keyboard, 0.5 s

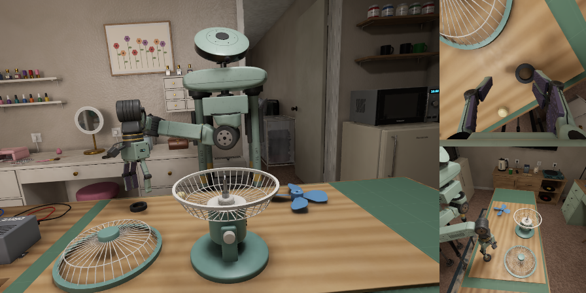R -280 270 726, 2 100 -8, -80 7 59, 78. Base. Camera 366, -1 21 98, 100 6 0

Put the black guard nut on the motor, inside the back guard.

> a19 f34 w18 i3 j1
